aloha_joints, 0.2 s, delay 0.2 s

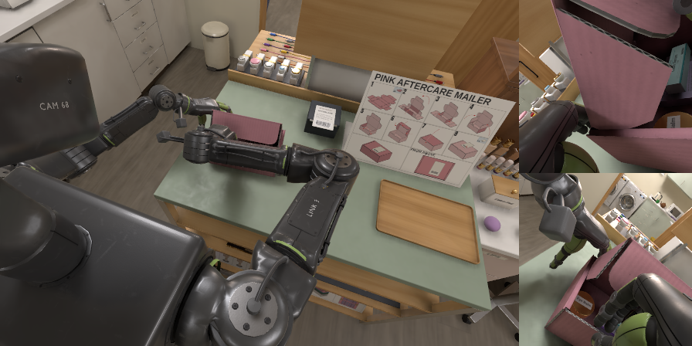R joints 79 15 -94 115 32 -91 93, 447 40 961, 15 2 -99, 98 12 15, 6, tips 15 36 125, 21 57 126, 4 58 126, -12 58 122, -28 59 110. L joints 40 30 -37 84 61 -52 -20, 595 122 896, 19 -18 -96, -68 68 -26, 96, tips 15 12 123, 21 -107 124, 4 -106 125, -12 -107 121, -28 -104 102. Torso joints 455. Base. Camera 23 -218 1580, 53 15 -83, 35 -94 5
[0.705, 0.515, -0.648, 1.463, 1.062, -0.915, -0.349, 1.00, 0.015, 0.012, 0.123, 0.021, -0.107, 0.124, 0.004, -0.106, 0.125, -0.012, -0.107, 0.121, -0.028, -0.104, 0.102, 1.378, 0.266, -1.636, 1.999, 0.556, -1.586, 1.625, 0.06, 0.015, 0.036, 0.125, 0.021, 0.057, 0.126, 0.004, 0.058, 0.126, -0.012, 0.058, 0.122, -0.028, 0.059, 0.110, 0.455, 0.000, 0.000, 0.000]

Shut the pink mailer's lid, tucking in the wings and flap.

[0.706, 0.515, -0.649, 1.463, 1.062, -0.916, -0.351, 1.00, 0.015, 0.012, 0.123, 0.022, -0.105, 0.125, 0.004, -0.106, 0.125, -0.012, -0.107, 0.121, -0.027, -0.104, 0.102, 1.453, 0.256, -1.558, 2.177, 0.644, -1.765, 1.691, 0.06, 0.015, 0.037, 0.124, 0.021, 0.056, 0.126, 0.004, 0.058, 0.126, -0.012, 0.058, 0.122, -0.028, 0.059, 0.110, 0.455, 0.000, 0.000, 0.000]
